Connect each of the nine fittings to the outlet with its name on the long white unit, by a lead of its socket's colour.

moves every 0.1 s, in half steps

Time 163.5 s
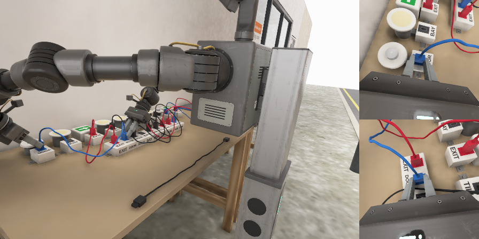C517 R446586463459572443418498557023e507509549 L377587426538572558583502444024e419513385

R500500500 L500498500497500498500
R500496500 L500496500
hold
hold
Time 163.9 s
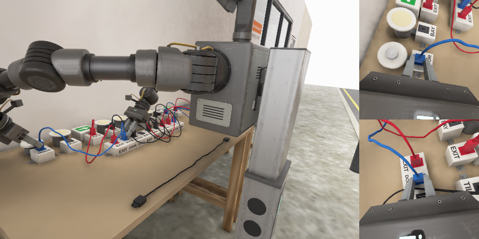C517 R446586463461573444418500557023e507508548 L377587426539572557583500444024e419512384

hold
hold
hold
hold
R502496501499498502511 L502496501500500500511
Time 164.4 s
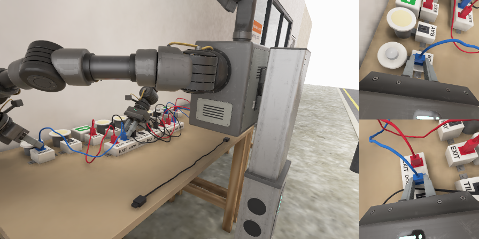C517 R446586463461573444418500557023e506508548 L377587426539572557583500444024e419512384

hold
hold
R502498501
hold
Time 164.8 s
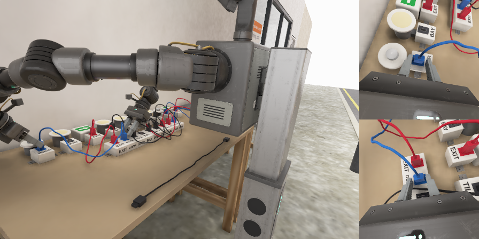C517 R446585463461573444417500556034e507508548 L377586426539572557583500444035e419512384

hold
R502496501 L498496496
R507482508 L496480492
R510464513 L491462485
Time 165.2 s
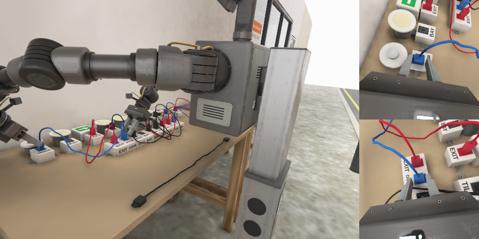C517 R447584464461573444417500556034e507507549 L377584425539572557583500444035e419511384

R515448520501500498500 L491446480496500502500
R519436518507500495500e513432510 L492434478493500505500
R520426511516500490500e502404484 L499424479484500510500
R522422502522500485500e495388458 L506420479478500515500
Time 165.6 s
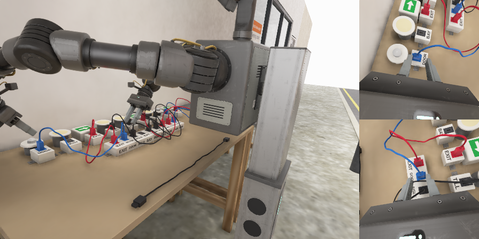C517 R450571467465578448417500556034e509495550 L375571421535578552583500444035e419500381

R522422495528500481500 L512420479472502519500
R519428495527500483500 L512428482473502517500e515430481
R515444497521500486500 L510442487479502514500
R510462500513500490500 L506462492485500509500
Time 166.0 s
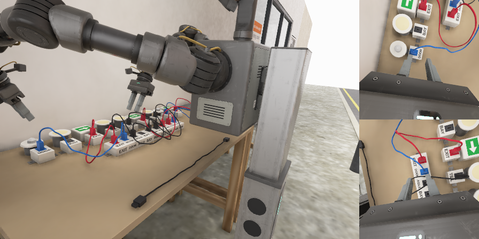C517 R454558466473588461417500556034e509475540 L378558418526588539582500443035e422485377

R504484501508500493500 L502484497492500504500
hold
hold
hold
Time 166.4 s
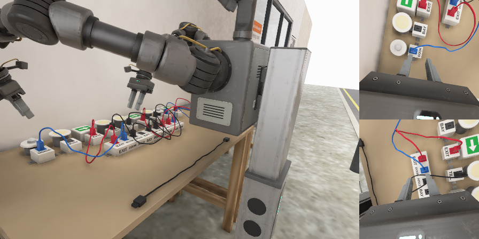C517 R454556466475590464417500556034e509472537 L378556417525590537582500443035e423483376

hold
L502498501
B498500500
B490500500
B476500500
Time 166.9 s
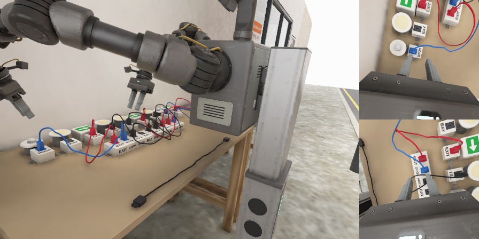C517 R455557466475590463417500556034e510472536 L378556417525589537582500443035e424483376

B462500500
B450500500
B442500500
B437500500
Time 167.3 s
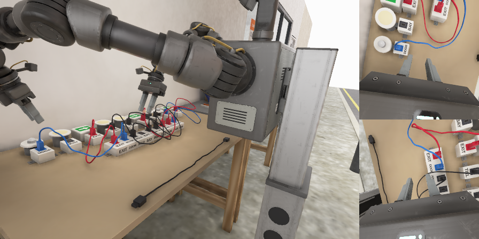C517 R468557456475590463417500556034e526472525 L392557408526589537582500443035e440483365

B436500500
B439500500
B445500500
B455500500
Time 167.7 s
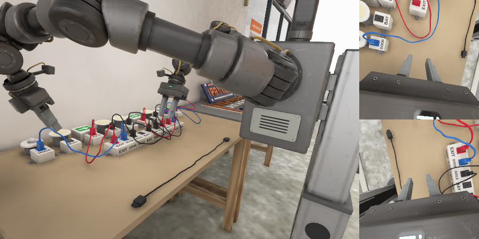C517 R493556440475590464417500556034e546472511 L416556391525589537582500443035e461483350

B466500500
B481500500
hold
hold
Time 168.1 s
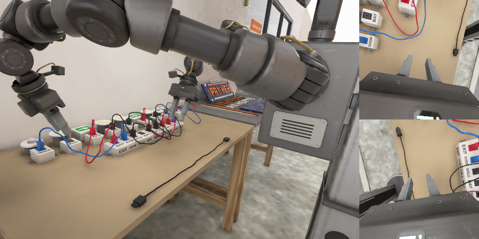C517 R501556434475590464417499556034e555472506 L425556385525589537583501444035e469483345

hold
hold
hold
hold
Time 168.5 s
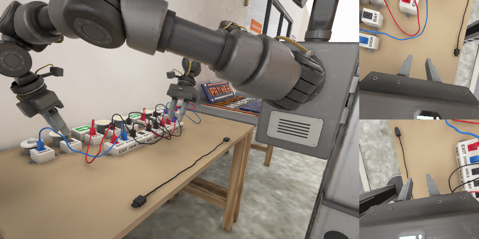C517 R500557435475590463417500556034e554472506 L423557386525589537582500443035e469483345

hold
hold
hold
hold
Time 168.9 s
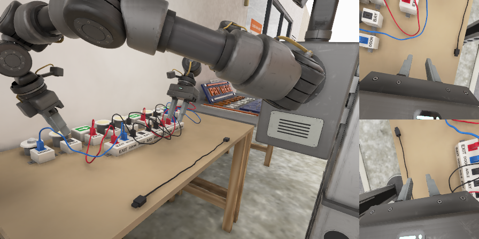C517 R500557435475590463417500556034e554472506 L423557386525589537582500443035e469483345

hold
R518500517507500495500 L515500497495500503500
R535504536513500490500 L531504494487500507500
R559504557522500485500 L553506488479500514500
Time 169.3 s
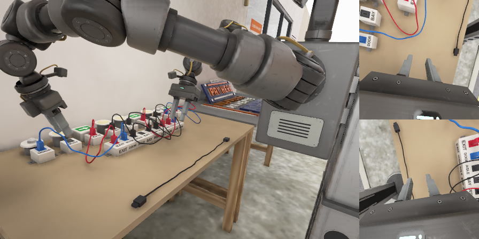C517 R503557438478592467417500556034e555471506 L426557386523591533583499444035e470483341

R579506571531500481500e524454499 L571504485472500519500
R589504584535500479500e526448493 L579502484470500522500
R591506588534500476500e525452492 L579502484470500522500
R590506589534500476500 L576504484470500522500
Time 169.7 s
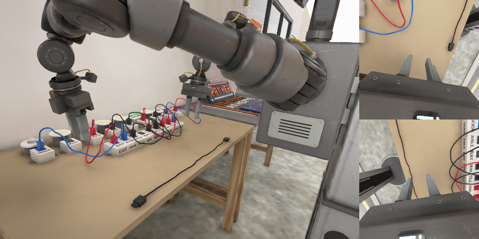C517 R519558452490599487417499556034e560462506 L440558382510598515583500444035e474480327

R590506589536502475500 L576508484468502521500e513470493
R590504587536502475500 L576508484468502521500e510460513
R590506587536500475500 L581508482467500519500e506456531
R588514585536500475500 L578514483468500521500e503456548
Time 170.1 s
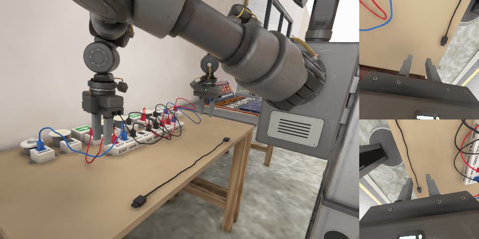C517 R536559469507599510417500556034e563456504 L455559379495600494583501444035e476474328

R583522582536500475500 L572522483468500521500e496458569
R579534578537500476500 L565534485469500519500e489470588
R572542570536500477500 L560544486469500519500e485480616
R567554566534500476500 L557556486469500519500e485494647
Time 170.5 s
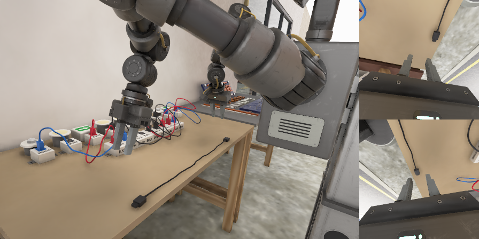C517 R550564483520593530417500556034e559458499 L467564376482595476582501443035e475467345

R564562564534500476500 L555564485468500521500e483520668
R561572561534500476500 L551572487468498521500e492546690
R554574554534500476500 L547574489469498519500e504568695
R543564542528500481500 L537564491475498516500e511574660
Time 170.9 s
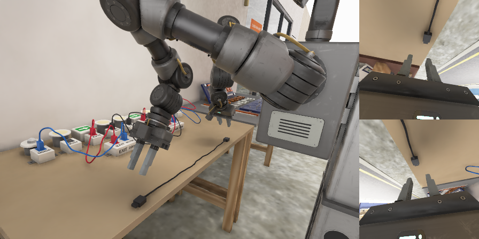C517 R564579496536577552418500557034e548474492 L478579373468583454583500444035e473474380

R530546529521498486500 L526546493481500511500e514566611
R519524515 L515526494e509542556
R508508503504500498500 L507508498498500503500e502518520
Le500504500
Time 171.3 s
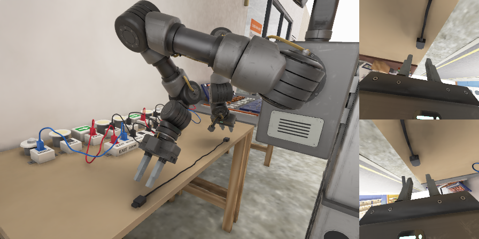C517 R568585500540570559417500556034e544483488 L482585372464577447583500443035e475484395

hold
L500500500
R500508500 L498508499500496500500
R500522497 L496522499498490499500
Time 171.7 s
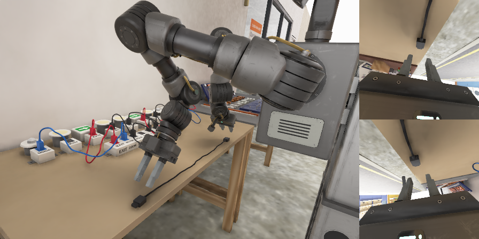C517 R568586500540570559417500556034e544484488 L482586372464577447583501444035e475484395

R501538496 L494536498498486499500
R500546497e490560510 L493548499500486500500
R500548497e492566514 L496550499500490500500
R500544500500500500500 L499544502
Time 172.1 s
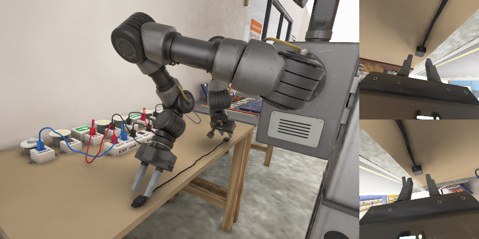C517 R568593500541570559417500556034e542494490 L480593372469576444587500451035e473492394

R502530501 L502530501
R500514500
R501504498
hold
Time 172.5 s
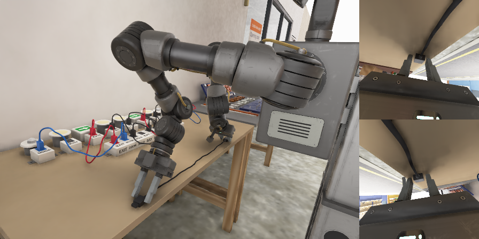C517 R568598500541569559417500556034e541498490 L481598372469576443588500452035e472496395

R502500501500500500466 L500500500500500500466
hold
hold
hold
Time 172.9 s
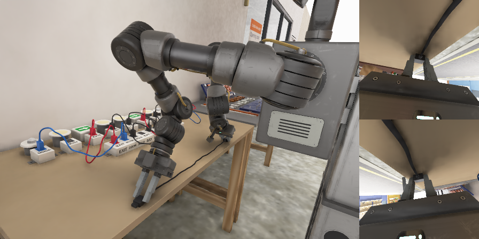C517 R568598500541569559417500556024e541498490 L480598372469576443588500452024e472496395

hold
hold
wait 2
R498478496 L502478504
R493456492499500502500 L501456508504500498500
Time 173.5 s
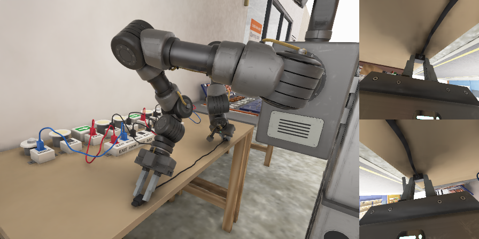C517 R568596499541569559417500556023e541497490 L480596372469576443588500452024e472495395

R482434488488500508500 L492434517513500493500
R471424482479500514500 L481424523523500487500
R461422479469500519500 L471424530529502482500
R457428476468500521500 L468428533532502479500
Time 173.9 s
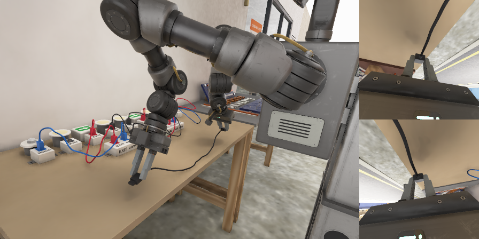C517 R563583496534579550417500556023e548479497 L477583377475585454587499452024e472477379

R455430479467500522500 L465430534535502479500
R455430479467500522500e574416564 L467432535535502479500
R453432478467502522500e577428561 L467434535535502479500
R453434475467502522500e575442560 L466434537535502479500e513496385
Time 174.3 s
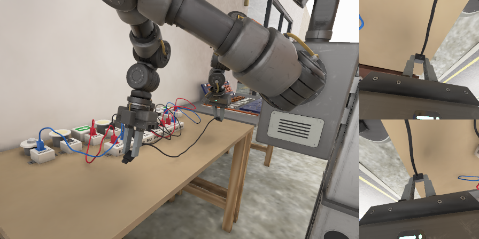C517 R552567491519594528418500557023e562462509 L470568384490597478586498450024e474466352

R449442474467500522500e568462559 L460440540535502479500
R443450472467500522500e560476556 L455450541533502481500
R437460470464500523500e551492551 L451460545533502481500
R432468469466500524500e539506547 L450468550535502479500e494536462
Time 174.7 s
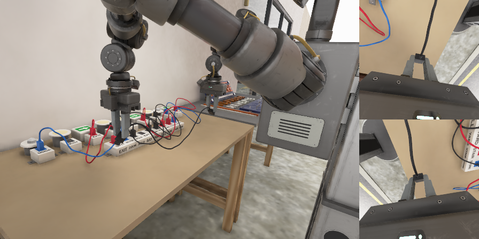C517 R543558487506599509418500557023e574457520 L462559391502600498585497448024e476468337

R428476468467500522500e526520544 L445476553535502479500e487544477
R423484465467500522500e514530540 L442484554535502479500
R419492461466500524500e506538538 L437490557535502479500e480542509
R417496462466500524500 L435496559535500479500e477546520
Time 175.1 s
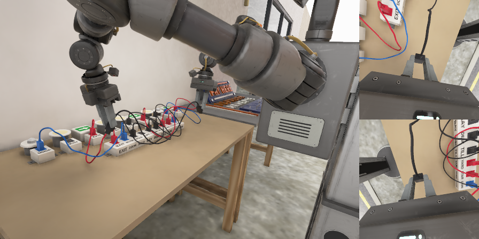C517 R528554480491599486417500556023e577462528 L451555402517596521584497446024e473476336

R417500462466500524500 L434498560535500482500
R416498461466500524500 L434496560535500482500
R417498460467500522500 L436494561533502481500
R417496460467500522500 L434494560535502479500
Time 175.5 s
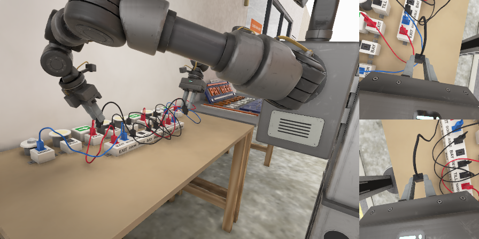C517 R509554471475589462417500556023e576472533 L437554415532584545583498444024e469483345

R419496461466500524500 L434496560535502479500
R422496463467500522500e486564514 L435496556533500481500
R436496472472500519500e487552507 L447494547528500484500
R452496477480500515500 L461494533522500489500e496544556
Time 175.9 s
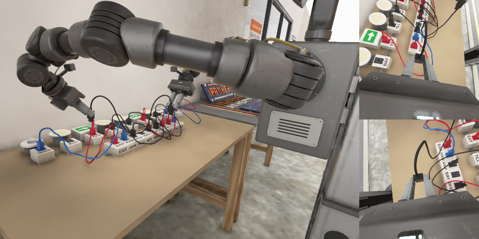C517 R495553465463575445417500556023e573484536 L425553426542568560582499443024e466492364

R476498486488500508500 L480494515
L495496503
hold
R503500500
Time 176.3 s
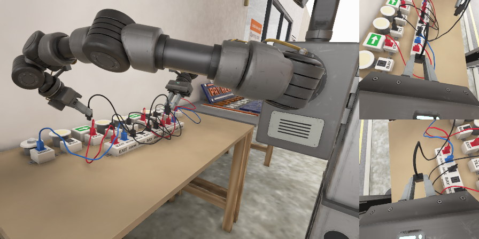C517 R493553464461572443417500556023e572487536 L424553427543565562582500443024e465495367

hold
hold
hold
R500500497 L498500499
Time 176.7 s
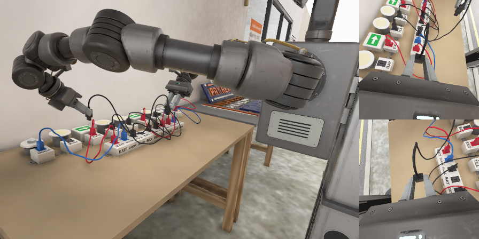C517 R493553464462573443417500556023e572487536 L424553427543565562582500443024e465495367

hold
hold
hold
B504500500
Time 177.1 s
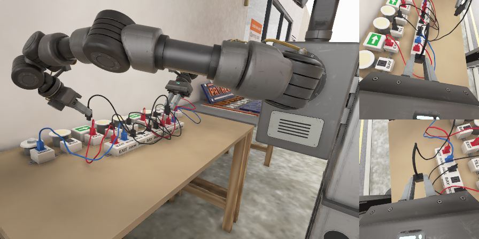C517 R492553464462573443417500556023e572487536 L423553427543566562582500443024e465496368

B514500500
B529500500
B542500500
L492508507500500497500 B551500500
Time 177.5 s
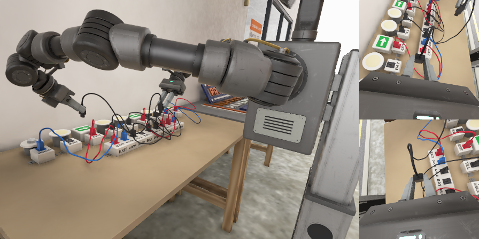C517 R482552471461573443417500556023e563487542 L413553434543566562582500443024e457496373

B556500499
B554500499
R504498498 B547500500
B535500500
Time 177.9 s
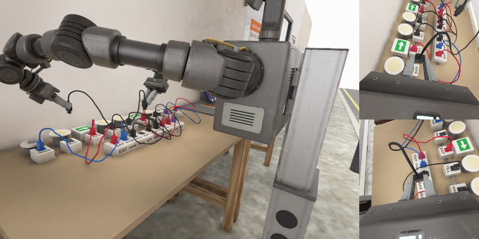C517 R464553484462573443417501556023e545488554 L395554447544565562582499443024e439496386

B521500500
hold
hold
hold
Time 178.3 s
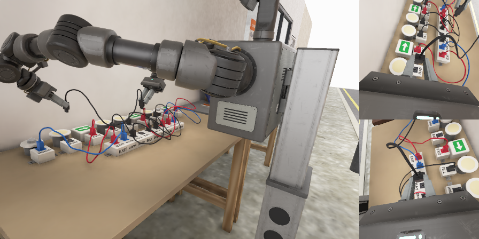C517 R462553485462573443417500556023e541488557 L393553448543565562582500443024e434496389

hold
hold
hold
L500500500
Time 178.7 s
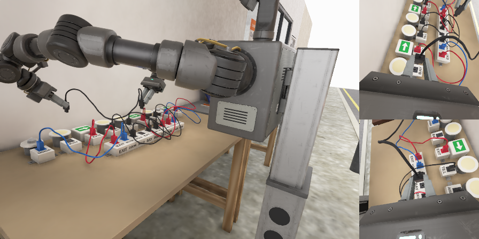C517 R461553486462573443417501556023e541488557 L392553449543565562582499443024e434496389

hold
hold
hold
hold
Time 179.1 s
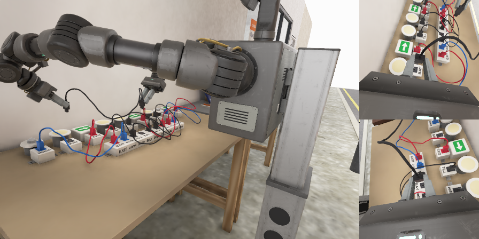C517 R462553485461573443417500556023e541488557 L392553449543565562582500443024e434496389

R500522500 L500522500
R501548498 L501548498
R501582498 L501582498
R500600500 L500602500
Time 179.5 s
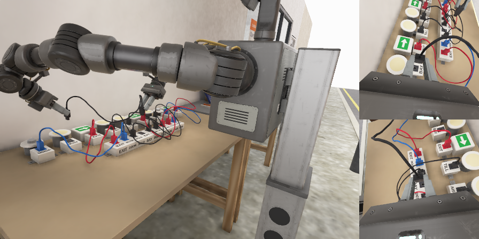C517 R462564485462573443417500556023e539493558 L393564448543565562582499443024e434501389

R499596502e487558497 L500598500
R499572502 L500574500
R503536500 L501536498
R504512498
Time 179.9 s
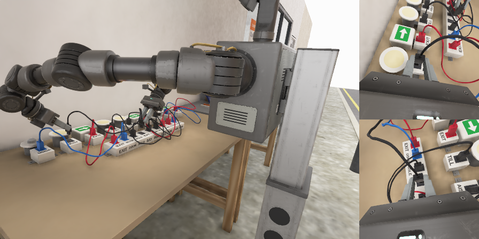C517 R461576485462573443417500556023e537503557 L393577448543565562582499443024e434512391

hold
hold
hold
hold
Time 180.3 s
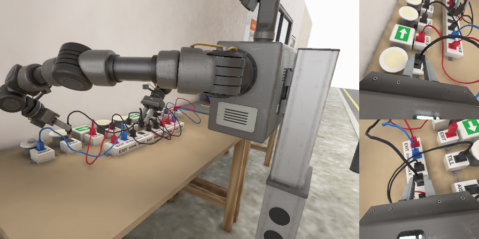C517 R461576485462573443417500556023e537503557 L393577448543565562582499443024e434512391

L500500500
hold
hold
hold
R499514502 L500514500
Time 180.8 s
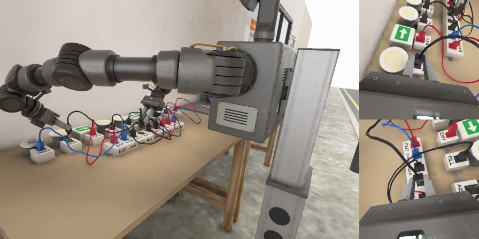C517 R461576485461573443417500556023e537503557 L393577448543565562582500443024e434512391

R499526502 L500528500500500503500
R499534502 L502536501
R499530502500498503500 L499530502
R500524500 L499522502
